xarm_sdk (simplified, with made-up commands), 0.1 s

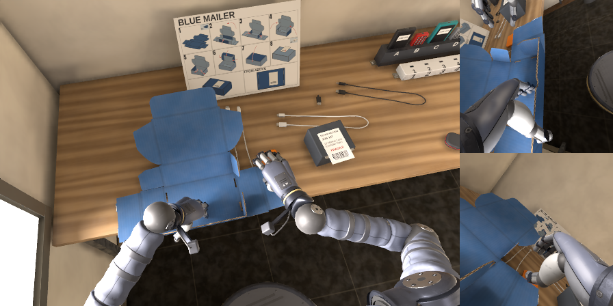R 505 -126 912, 58 2 -81, 81 12 58, 47, tips 15 16 125, 21 78 125, 4 78 125, -13 78 122, -28 80 109. L 449 122 832, -8 23 -97, -39 89 24, 96, tips 16 7 123, 21 -106 124, 4 -106 126, -12 -107 122, -28 -103 103. Base. Camera 189 93 1777, 42 -16 -89, -37 -93 -1
right.set_servo_cartesian([505.4, -126.5, 912.0, 144.6, 2.9, 96.4])
right.set_gripper_position(414)
right.move_thumb(15.1, 16.2, 124.7)
right.move_index(20.8, 78.0, 125.3)
right.move_middle(4.4, 77.7, 125.4)
right.move_ring(-12.7, 77.9, 121.7)
right.move_little(-27.6, 80.2, 109.0)
left.set_servo_cartesian([449.2, 121.7, 831.5, 166.2, 1.0, -156.6])
left.set_gripper_position(850)
left.move_thumb(15.9, 7.3, 123.0)
left.move_index(21.5, -105.5, 124.3)
left.move_middle(3.9, -106.3, 125.5)
left.move_ring(-12.5, -106.5, 121.8)
left.move_little(-27.6, -102.6, 103.2)
base.move(0.0, 0.0, 0.0)

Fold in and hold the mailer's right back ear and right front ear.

right.set_servo_cartesian([522.3, -135.5, 915.2, 154.3, 2.8, 108.6])
right.set_gripper_position(417)
right.move_thumb(15.2, 16.1, 124.7)
right.move_index(20.7, 78.5, 125.8)
right.move_middle(4.4, 77.2, 125.6)
right.move_ring(-12.8, 77.7, 121.8)
right.move_little(-27.6, 80.7, 108.9)
left.set_servo_cartesian([445.3, 125.8, 819.6, 163.1, -0.2, -156.9])
left.move_thumb(14.9, 7.3, 123.2)
left.move_index(21.5, -105.6, 124.4)
left.move_middle(6.1, -103.4, 127.6)
left.move_ring(-12.5, -106.7, 121.8)
left.move_little(-27.8, -103.6, 102.9)
